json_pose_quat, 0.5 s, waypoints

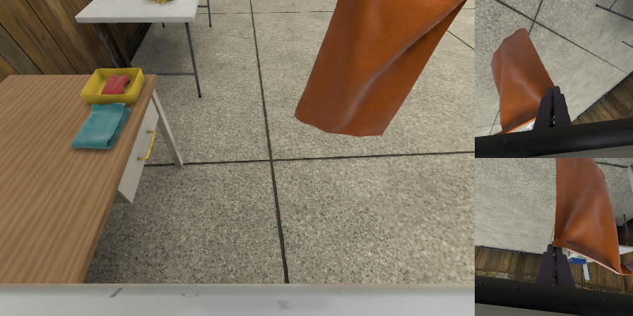R 543 -398 1295, 81 3 -58, -4 100 0, 5. L 589 -181 1296, 64 -28 -71, 68 64 35, 3. Base. Head 0 55. Camera 142 0 1351, 58 0 -81, 0 -100 0
{"right": {"position": [0.543, -0.398, 1.295], "rotation": [0.456, -0.016, 0.890, 0.010], "gripper": 0.005}, "left": {"position": [0.589, -0.181, 1.296], "rotation": [0.378, 0.421, 0.824, 0.021], "gripper": 0.003}, "base": [0.000, 0.000, 0.000], "head": [0.001, 0.952]}

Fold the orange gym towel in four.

{"right": {"position": [0.544, -0.398, 1.295], "rotation": [0.457, -0.017, 0.889, 0.007], "gripper": 0.003}, "left": {"rotation": [0.376, 0.422, 0.825, 0.021], "gripper": 0.002}, "base": [0.151, 0.000, -0.001]}
